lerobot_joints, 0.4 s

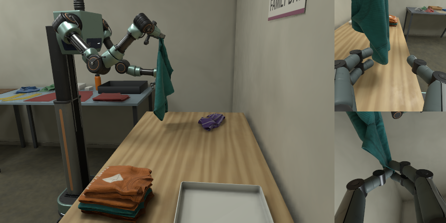R joints 41 18 93 91 -94 -115, 578 -120 566, 14 95 -26, -91 23 33, 0, tips 0 -4 142, 12 6 145, -12 7 145. L joints 21 4 65 78 -90 -5, 531 47 236, 1 -96 -27, -100 -1 0, 61, tips 0 39 146, 12 -38 146, -12 -38 146. Torso joints 892. Base. Camera 874 -1634 565, -16 95 -28, 99 16 -3
{"right_j1.pos": 41.1, "right_j2.pos": 18.3, "right_j3.pos": 92.9, "right_j4.pos": 91.4, "right_j5.pos": -93.6, "right_j6.pos": -115.4, "right_grip.pos": 0, "right_thumb_x.pos": 0.0, "right_thumb_y.pos": -4.4, "right_thumb_z.pos": 142.0, "right_index_x.pos": 11.5, "right_index_y.pos": 5.6, "right_index_z.pos": 144.9, "right_middle_x.pos": -11.5, "right_middle_y.pos": 7.0, "right_middle_z.pos": 145.1, "left_j1.pos": 21.1, "left_j2.pos": 4.2, "left_j3.pos": 64.6, "left_j4.pos": 78.3, "left_j5.pos": -89.9, "left_j6.pos": -4.6, "left_grip.pos": 48, "left_thumb_x.pos": 0.0, "left_thumb_y.pos": 39.3, "left_thumb_z.pos": 145.5, "left_index_x.pos": 11.5, "left_index_y.pos": -38.4, "left_index_z.pos": 146.5, "left_middle_x.pos": -11.5, "left_middle_y.pos": -38.4, "left_middle_z.pos": 146.4, "t1.pos": 891.8, "forward.pos": 0.0, "left.pos": 0.0, "turn_left.pos": 0.0}

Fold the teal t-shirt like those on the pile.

{"right_j1.pos": 41.2, "right_j2.pos": 18.2, "right_j3.pos": 93.4, "right_j4.pos": 91.3, "right_j5.pos": -93.7, "right_j6.pos": -114.8, "right_grip.pos": 0, "right_thumb_x.pos": 0.0, "right_thumb_y.pos": 12.2, "right_thumb_z.pos": 132.2, "right_index_x.pos": 11.5, "right_index_y.pos": -8.2, "right_index_z.pos": 137.6, "right_middle_x.pos": -11.5, "right_middle_y.pos": -8.6, "right_middle_z.pos": 137.2, "left_j1.pos": 22.3, "left_j2.pos": 3.8, "left_j3.pos": 61.9, "left_j4.pos": 79.0, "left_j5.pos": -90.7, "left_j6.pos": -6.1, "left_grip.pos": 48, "left_thumb_x.pos": 0.0, "left_thumb_y.pos": 39.0, "left_thumb_z.pos": 145.5, "left_index_x.pos": 11.5, "left_index_y.pos": -38.8, "left_index_z.pos": 146.4, "left_middle_x.pos": -11.5, "left_middle_y.pos": -38.8, "left_middle_z.pos": 146.4, "t1.pos": 891.9, "forward.pos": 0.0, "left.pos": -0.1, "turn_left.pos": 0.0}
